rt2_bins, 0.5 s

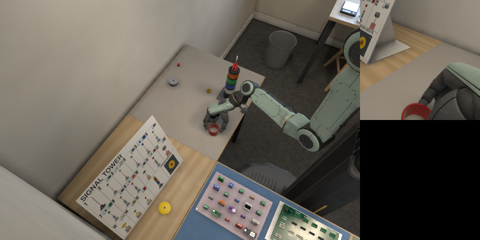R 439 -8 29, -10 41 -91, 97 24 0, 31, tips 19 21 149, 20 90 150, 8 52 90, -13 49 80. Base. Camera 264 647 1178, 25 -46 -85, -88 -47 -1

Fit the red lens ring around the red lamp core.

0 129 113 179 128 128 118 223 129 136 128 129 121 127 128 128 122 128 128 123 128 128 128
